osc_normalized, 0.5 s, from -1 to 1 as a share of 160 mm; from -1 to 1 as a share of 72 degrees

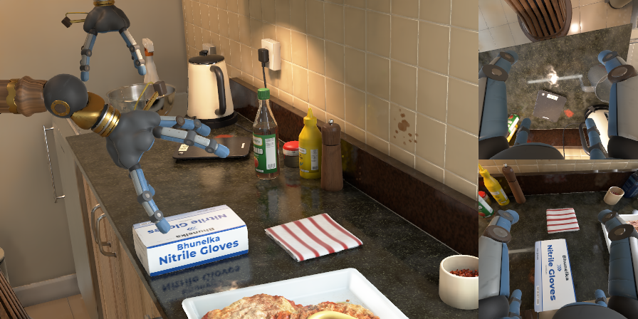R 406 -549 188, 76 -10 -64, -54 -66 -53, 195, tips 0 -109 179, 110 0 179, 0 138 161, -138 0 161. L 414 166 263, -2 -8 -100, -58 81 -6, 195, tips 0 110 179, 110 0 179, 0 -110 179, -110 0 179. Camera 45 -1793 674, 33 88 -34, 93 -37 -6

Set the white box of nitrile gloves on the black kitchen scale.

[-0.020, 0.107, -0.131, 0.011, 0.069, 0.064, -1.00, 0.000, 0.000, 0.000, 0.000, 0.000, 0.000, 0.000, 0.000, 0.000, 0.000, 0.000, 0.000, -0.020, 0.032, 0.003, 0.000, 0.000, 0.000, -1.00, 0.000, 0.000, 0.000, 0.000, 0.000, 0.000, 0.000, 0.000, 0.000, 0.000, 0.000, 0.000]
